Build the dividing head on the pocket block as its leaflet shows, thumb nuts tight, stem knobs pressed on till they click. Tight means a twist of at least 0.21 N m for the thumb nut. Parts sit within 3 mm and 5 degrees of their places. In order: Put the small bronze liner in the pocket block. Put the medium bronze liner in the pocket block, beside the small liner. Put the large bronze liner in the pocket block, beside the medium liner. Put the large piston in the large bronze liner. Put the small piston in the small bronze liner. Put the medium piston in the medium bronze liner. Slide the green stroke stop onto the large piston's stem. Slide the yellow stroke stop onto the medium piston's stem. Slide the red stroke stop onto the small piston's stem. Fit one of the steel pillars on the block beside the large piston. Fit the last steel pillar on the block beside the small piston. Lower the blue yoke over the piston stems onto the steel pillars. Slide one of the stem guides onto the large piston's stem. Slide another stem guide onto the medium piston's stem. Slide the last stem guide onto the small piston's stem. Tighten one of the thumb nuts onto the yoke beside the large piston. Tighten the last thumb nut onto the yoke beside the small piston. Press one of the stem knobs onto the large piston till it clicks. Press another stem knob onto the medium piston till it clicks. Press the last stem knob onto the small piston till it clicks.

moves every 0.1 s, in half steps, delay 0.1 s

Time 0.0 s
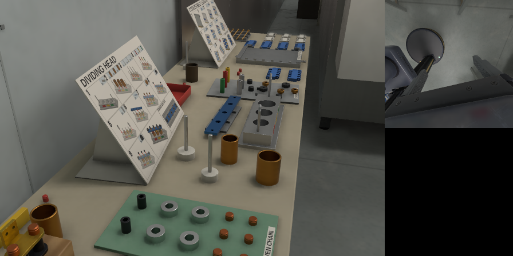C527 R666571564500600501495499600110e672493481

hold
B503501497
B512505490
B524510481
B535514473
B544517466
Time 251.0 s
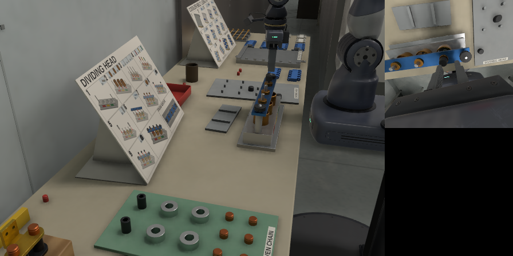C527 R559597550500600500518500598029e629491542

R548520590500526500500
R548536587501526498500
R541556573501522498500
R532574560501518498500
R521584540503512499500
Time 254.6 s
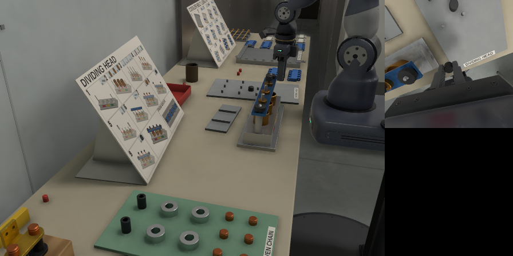C527 R574613574500600501542499591020e619492546

R487438426499478502500
R478450418499476502500
R469458417498476499500
R458466415498474499500
R449474414497474501500
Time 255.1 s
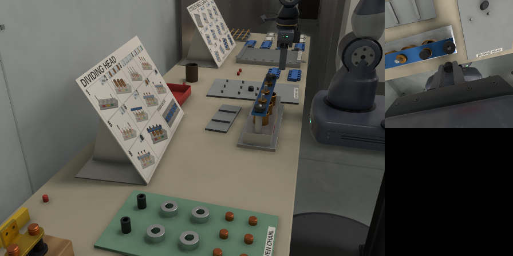C527 R568598553499600501522499598020e637492540

R443484416497474501500
R439490421497474501500
R444496432497478501500
R451500441500482500500
R468508462500488500500
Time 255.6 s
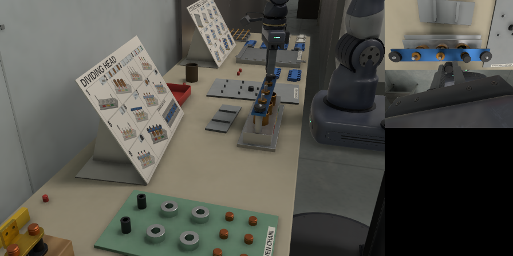C527 R553594531499600501499499600020e626491543

R485514483
R495510497497498501500
hold
hold
hold
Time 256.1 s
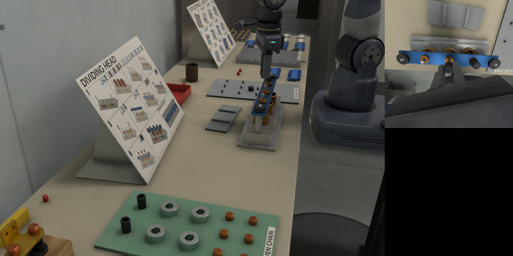C527 R549596527499600500495500600020e620491541

R507514500
R512528501
R509528501
R504522501
R500518500
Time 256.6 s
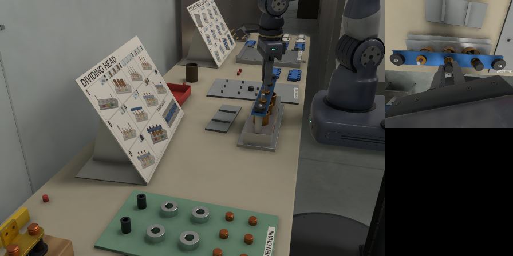C527 R551602527499600500495500600020e618492541

R500518500
R502516501
R502514501
R502516501
R502522501
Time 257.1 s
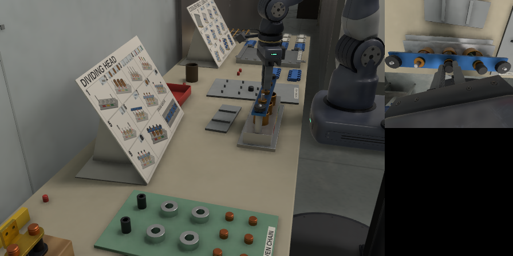C527 R551605527499600500495500600020e615492540

hold
R502514501
R502504501
R502494501
R502482501
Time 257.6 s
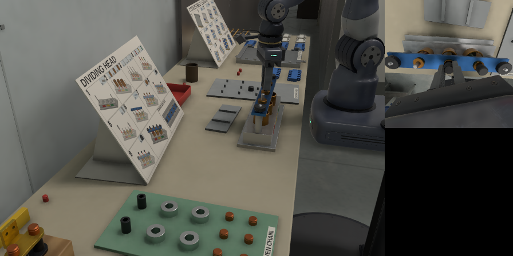C527 R551606527499600500495500600020e615492540

R502476501
R502484501
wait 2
R500496500
R502502501
R501508503
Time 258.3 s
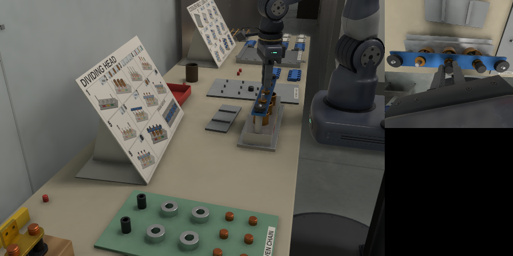C527 R551604527499600500495500600020e616492540

R501512503500500500510
R502508501500500500509
hold
hold
R502496501
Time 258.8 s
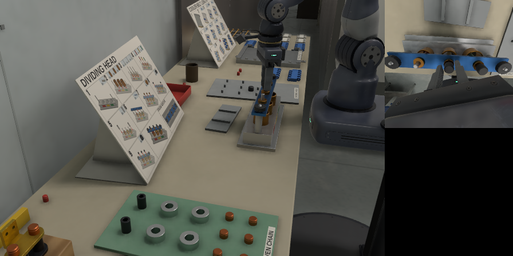C527 R551606527499600500495500600029e615492540

R502480501
R501462506
R502458526500502500500
R501466549500504500500
R502482576500506500500
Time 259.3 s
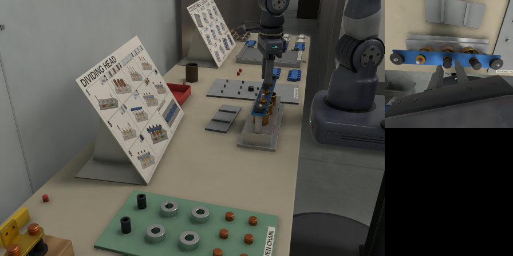C527 R551599529499600500496500600029e620491541

R505496597501506498507
R506504603501506498500
R505506604500506500500
R506506607500508500500
R506504607503508499500
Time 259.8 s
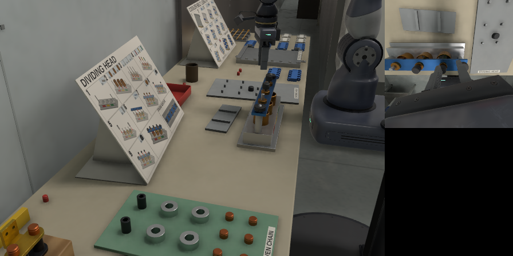C527 R552597554499600499501501600036e622491543

R506506607503508499500
R504508606501506498500
R503518603501506498500
R503532600503506499500
R503552586503506499500
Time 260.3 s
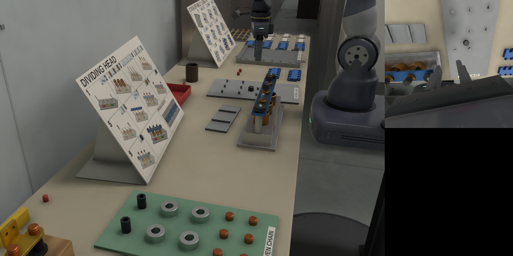C527 R553600584500600499508501600036e613492549

R504570570503506499500
R502582547
R503586528
R501570513
R499550504
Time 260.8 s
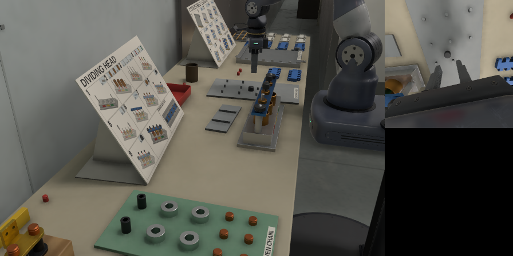C527 R554619600500600500512500599036e599498564

R502524501
R503508499
hold
hold
hold
hold
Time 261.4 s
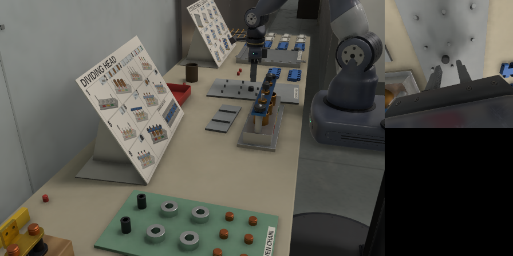C527 R554626601500600501512499599036e594500567

R501498498
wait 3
R496510495
R493520493
R493530493
R496536495
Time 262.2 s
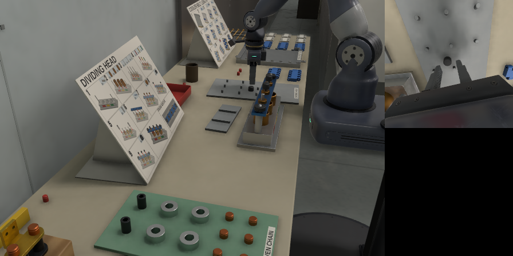C527 R553629600500600501512499599036e593501568

R499532497
R501524498
R500512500
hold
hold
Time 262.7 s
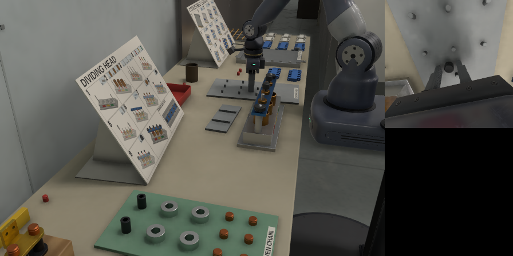C527 R552635599500600500512500599036e588505571

R503498499499502502476
hold
R500500500500500500500
R500500500
hold
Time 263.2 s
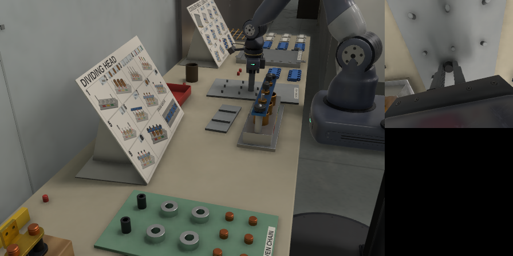C527 R552635599500600500512500599021e588505571

hold
R500496500
R500478500
R501454498
R501428491500498500500
R500408478
